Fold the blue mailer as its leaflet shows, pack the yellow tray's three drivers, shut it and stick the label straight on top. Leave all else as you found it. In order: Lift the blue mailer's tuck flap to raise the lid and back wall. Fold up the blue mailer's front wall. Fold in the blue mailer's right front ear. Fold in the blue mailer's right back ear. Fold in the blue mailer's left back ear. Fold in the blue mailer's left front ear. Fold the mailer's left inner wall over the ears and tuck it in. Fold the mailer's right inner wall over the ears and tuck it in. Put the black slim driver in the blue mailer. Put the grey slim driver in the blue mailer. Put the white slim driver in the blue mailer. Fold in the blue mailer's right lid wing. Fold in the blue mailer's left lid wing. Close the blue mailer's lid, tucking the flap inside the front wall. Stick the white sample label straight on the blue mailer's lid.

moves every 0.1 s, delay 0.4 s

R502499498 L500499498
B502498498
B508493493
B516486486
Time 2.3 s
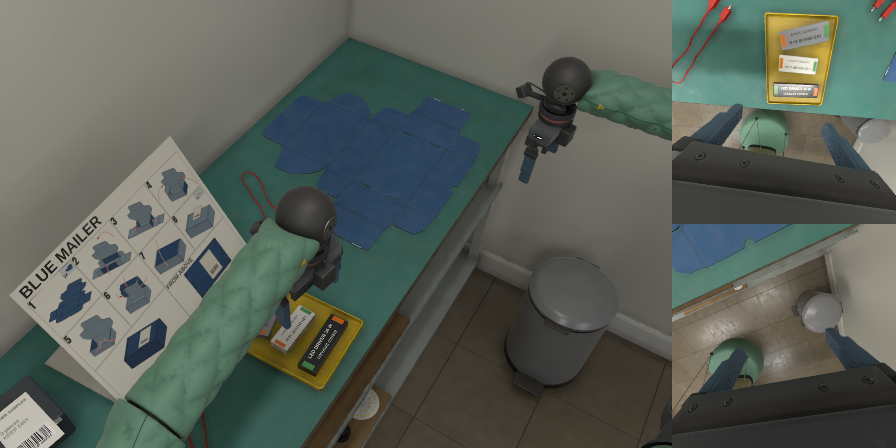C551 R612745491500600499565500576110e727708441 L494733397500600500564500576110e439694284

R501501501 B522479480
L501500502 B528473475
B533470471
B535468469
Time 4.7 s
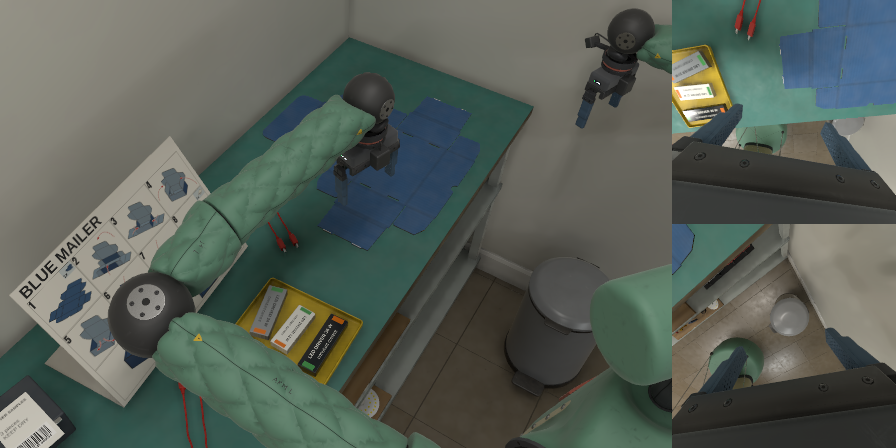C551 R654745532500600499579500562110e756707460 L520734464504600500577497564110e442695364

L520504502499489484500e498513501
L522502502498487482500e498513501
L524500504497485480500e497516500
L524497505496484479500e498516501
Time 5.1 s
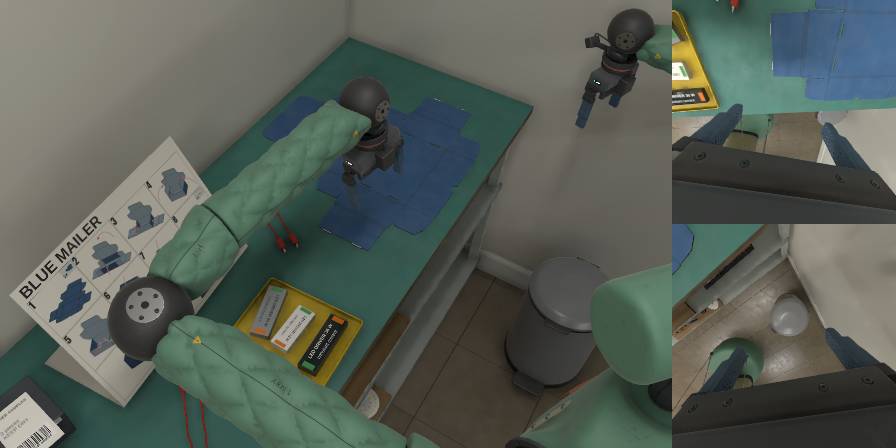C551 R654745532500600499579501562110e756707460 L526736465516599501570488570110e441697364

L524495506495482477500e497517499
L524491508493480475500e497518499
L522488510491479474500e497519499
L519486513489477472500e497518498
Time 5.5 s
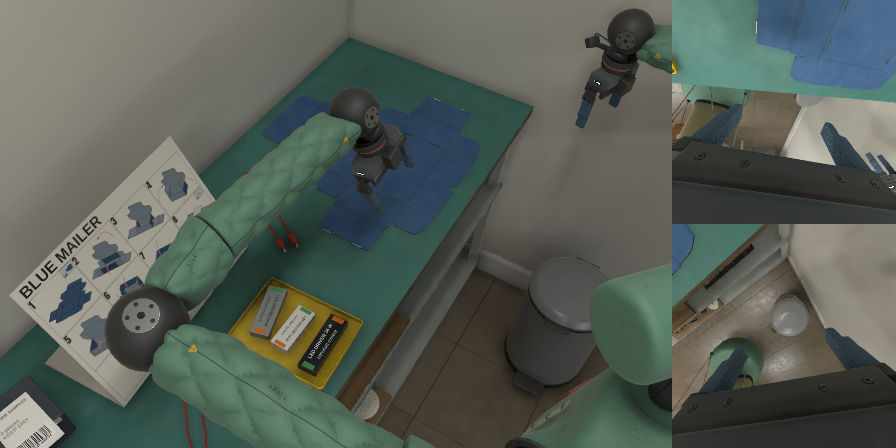C551 R654745532500600499579501562110e756707460 L536737467544590504547473584110e439702362

L515483515488477471500e496519496
L511480517486476470500e496522496
L507476519484476469500e497521497
L503473519484476468500e497520496
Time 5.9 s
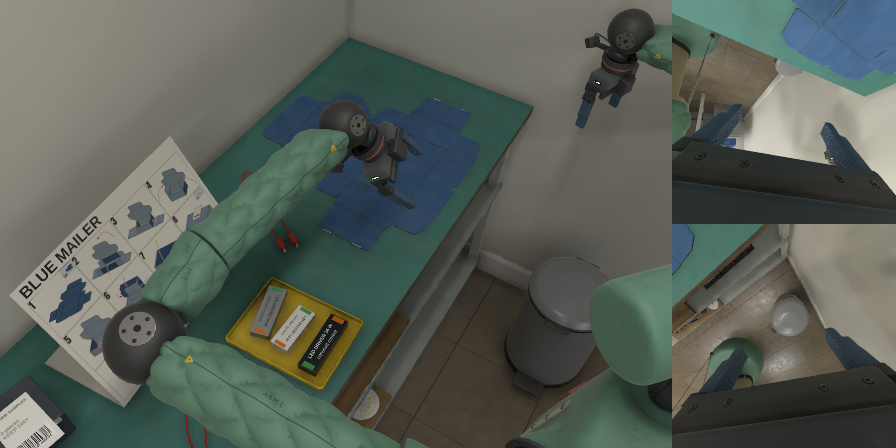C551 R654745532500600499579501562110e756707460 L546734471571570512510474596110e437708360

L499469519483477467500e496520494
Re497517506 L496464517484478467500e497518496
L494460514485479467500e498515495
L494456509486481468500e497514494
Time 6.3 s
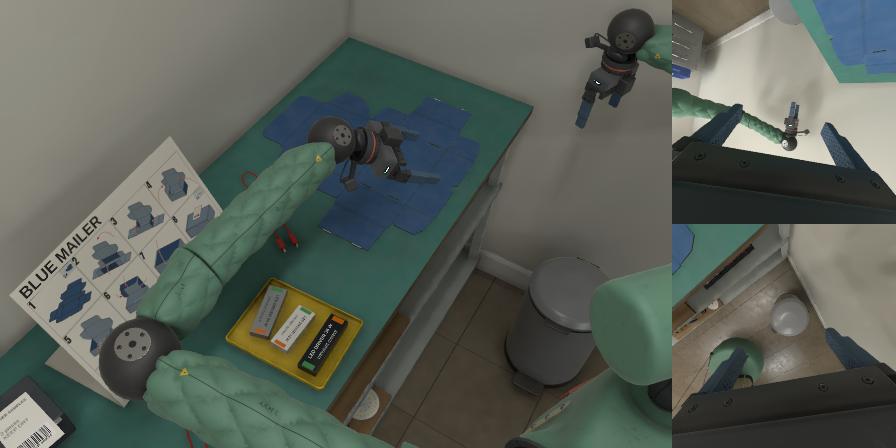C551 R654745532500600499579501562110e756707460 L550726479588539528469501595110e435714357

L493452505486482469500e498510495
L493453499487483470500e497508495
L491459495487484471500e497508495
L488464495486485472500e498506496
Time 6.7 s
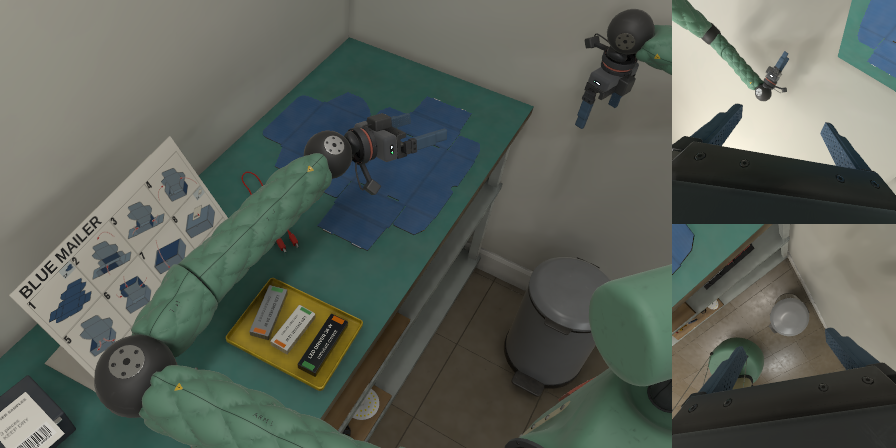C551 R654745532500600499579501562110e756708460 L549711486586506551452542576110e433719353

L485472497484485473500e499507498
L482482500481485473500
L479495505479484475500e501502502
Re496512506 L475506510476483475500e502501505
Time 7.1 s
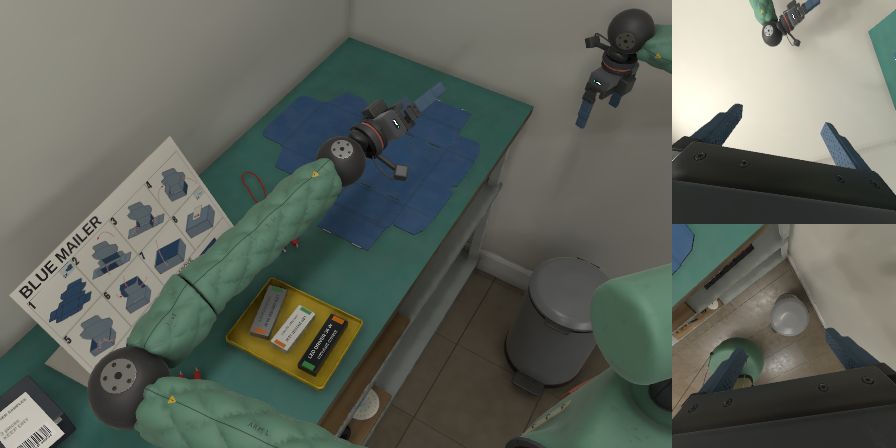C551 R654745532500600499579501562110e756707460 L545693487568485571462576553110e431720349

L472518515474483476500e503500508
Re497517506 L470529518472482477500e505499513
L470535519471481478500e506497515
L473542516470482480500e508497518
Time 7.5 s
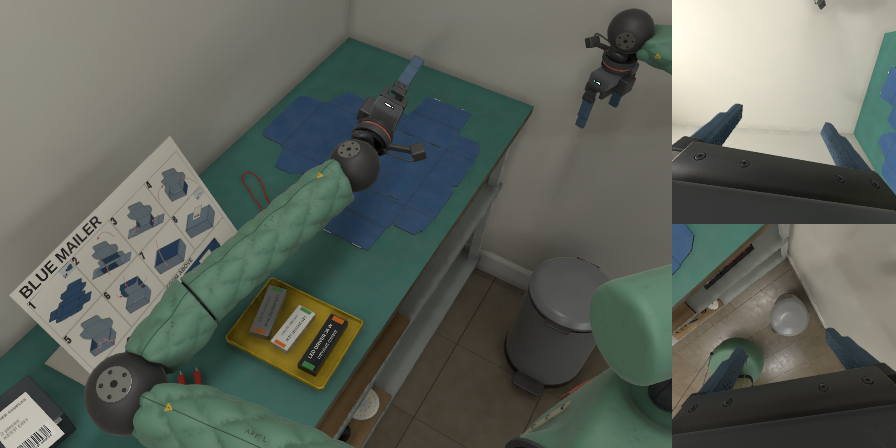C551 R654745532500600499579501562110e756708460 L537688488543487589487597520110e431721347

L474546511469482481500e508497518
L478548505470482483500
L483546499471483486500
L486543495471484487500
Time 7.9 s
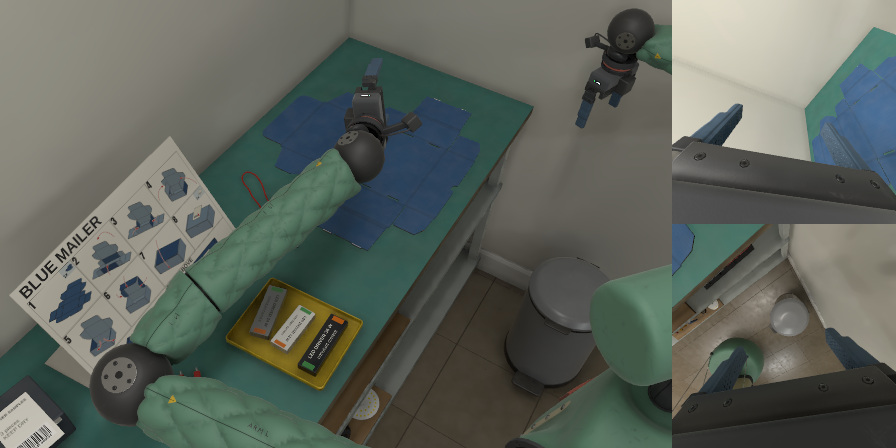C551 R654745532500600499579501562110e756708460 L524701496519516597520596480110e432720350

L490540490472485488500
L492536486473486490500
L495531484475488492500
L497527483476489492500
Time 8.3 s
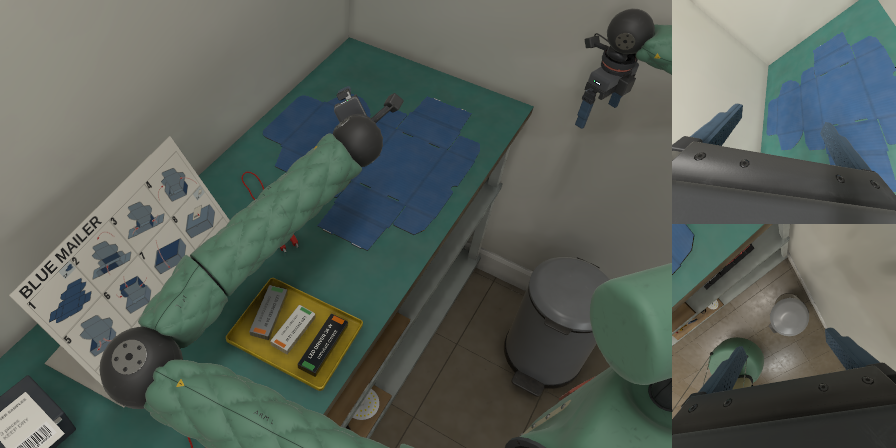C551 R654745532500600499579500562110e756707460 L516722499504554584550572451110e435718356

L498523482478490493500
L499519482479491495500e510496517
L500514483481492496500e509495515
L501511483482493496500e509497515
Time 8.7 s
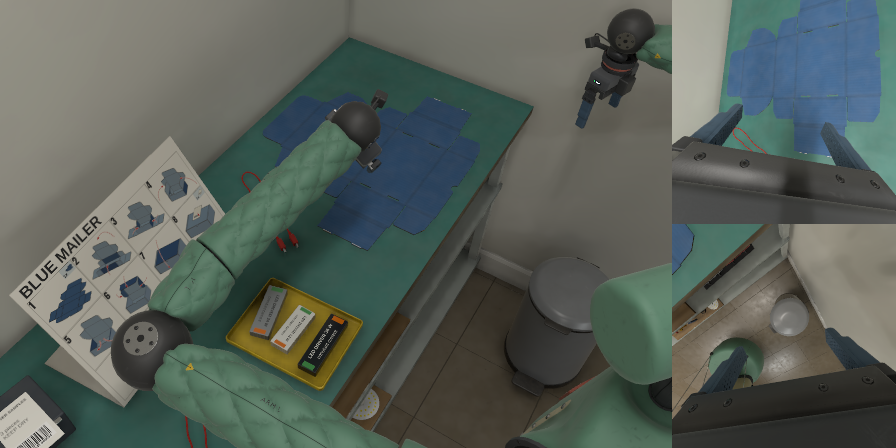C551 R654745532500600499579501562110e756707460 L513737493500582558569542441110e438716362

L501508485485494497500
L502505486487495498500
L501504487489496498500
L501502489491497498500
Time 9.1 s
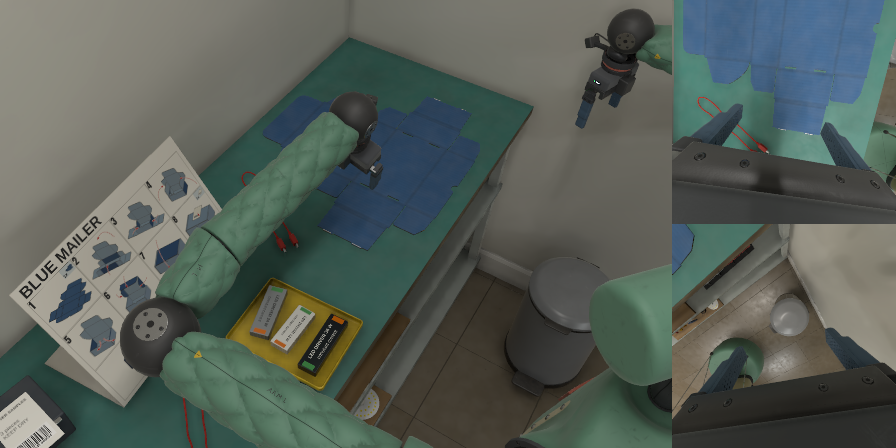C551 R654745532500600499579501562110e756708460 L513745486501595531579518442110e440715367

L501501491492497499500
L501500494494498500500
L501499496
L500499497499500500500
